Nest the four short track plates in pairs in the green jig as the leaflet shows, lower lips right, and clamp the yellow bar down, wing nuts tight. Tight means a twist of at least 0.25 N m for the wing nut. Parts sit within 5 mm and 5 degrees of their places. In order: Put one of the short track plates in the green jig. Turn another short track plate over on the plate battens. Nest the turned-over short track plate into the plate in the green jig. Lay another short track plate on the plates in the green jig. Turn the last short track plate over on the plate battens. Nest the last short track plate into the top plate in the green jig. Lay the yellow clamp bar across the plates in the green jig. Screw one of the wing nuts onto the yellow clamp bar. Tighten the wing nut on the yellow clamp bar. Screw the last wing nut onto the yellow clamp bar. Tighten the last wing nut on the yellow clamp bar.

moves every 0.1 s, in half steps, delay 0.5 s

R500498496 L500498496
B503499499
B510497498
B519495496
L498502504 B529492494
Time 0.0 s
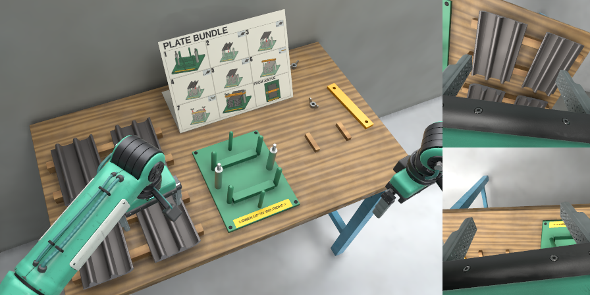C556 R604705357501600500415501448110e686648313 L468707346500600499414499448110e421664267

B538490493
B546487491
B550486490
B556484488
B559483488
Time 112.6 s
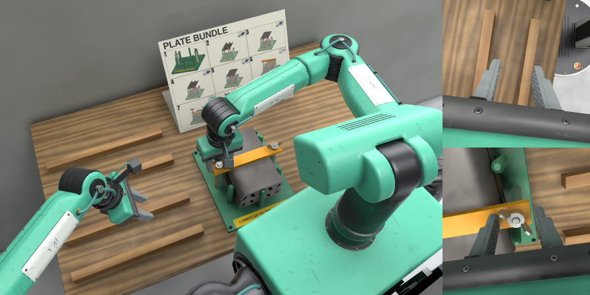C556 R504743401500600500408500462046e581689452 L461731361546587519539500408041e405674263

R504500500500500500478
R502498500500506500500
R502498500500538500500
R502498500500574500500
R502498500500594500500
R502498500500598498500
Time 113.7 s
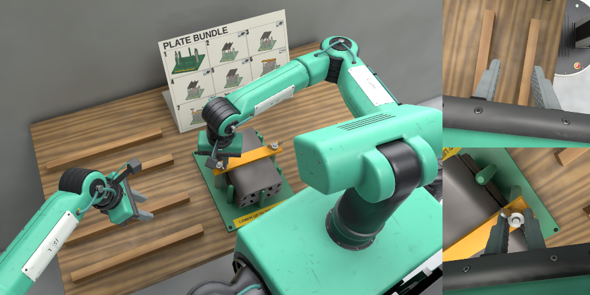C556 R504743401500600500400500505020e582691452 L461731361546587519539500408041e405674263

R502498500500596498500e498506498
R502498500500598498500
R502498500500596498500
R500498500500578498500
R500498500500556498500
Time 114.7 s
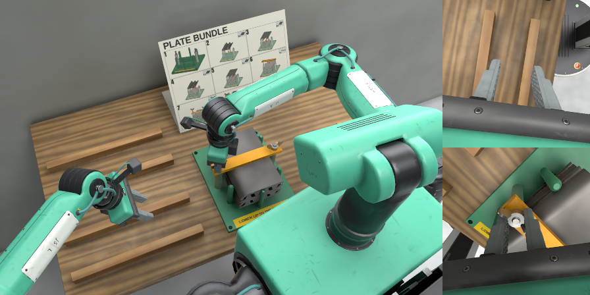C556 R504743400500600499522501598020e582696452 L461731361546587519539500408041e405674263

hold
R502498500
hold
R502496500
R504480500
R508462500
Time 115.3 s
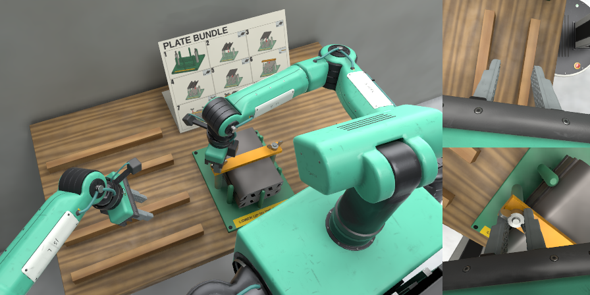C556 R504743401500600500530500595026e582697451 L461731361546587519539500408041e405674263

R524448505
R542442510
R567444517
R585450520
R593454524
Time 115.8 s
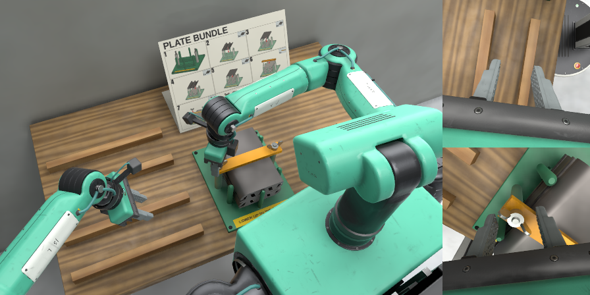C556 R504743401500600500532500595050e582696452 L461731361546587519539500408041e405674263

R593456524500498498500e593456510
R593456522e598438506
R591456522e602450499
R589458522
R583460520
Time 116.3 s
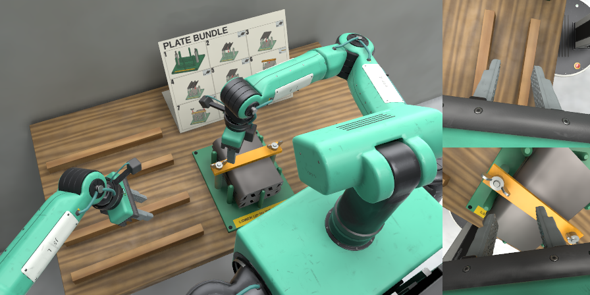C556 R517728404499600500532500595050e593689455 L461731361546587519539500408041e405674263

R565470515
R542480510
R522490505
hold
hold
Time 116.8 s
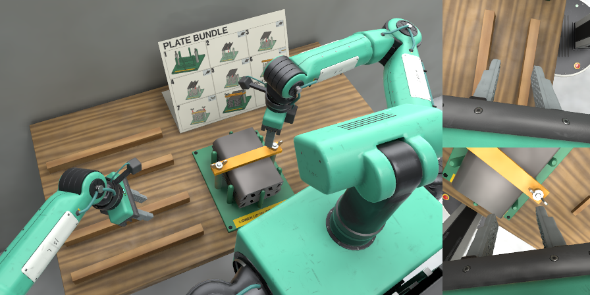C556 R538718409500600500532500595050e619678456 L461731361546587519539500408041e405673263

hold
R502498498
hold
R500498496
hold
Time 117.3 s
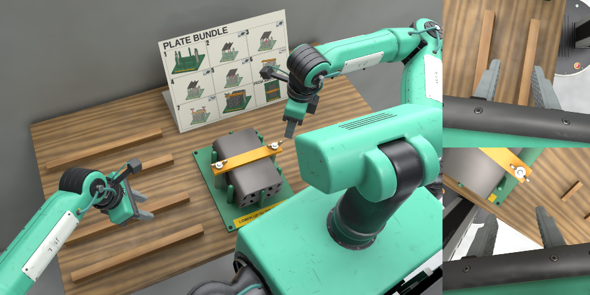C556 R550712412500600499532500595050e631676453 L461731361546587519539500408041e405674263

hold
hold
hold
hold
hold
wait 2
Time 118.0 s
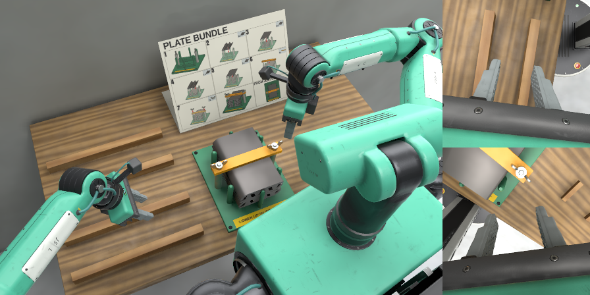C556 R550712412500600499532500595050e630676453 L461731361546587519539500408041e405673263

hold
hold
hold
hold
hold
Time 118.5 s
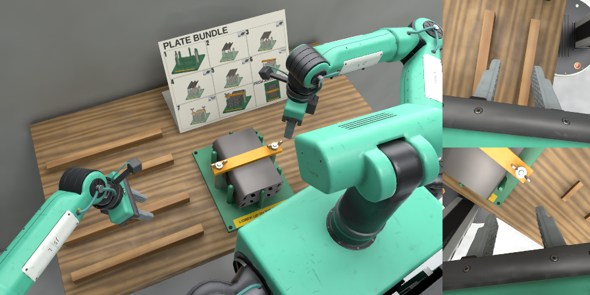C556 R550712412500600499532500595050e630676453 L461731361546587519539500408041e405673263

hold
hold
hold
hold
hold
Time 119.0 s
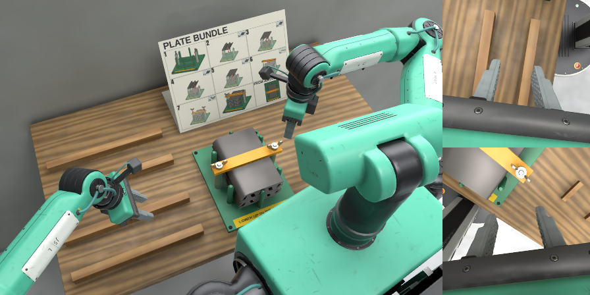C556 R550712412500600499532500595050e630676453 L461731361546587519539500408041e405673263

done
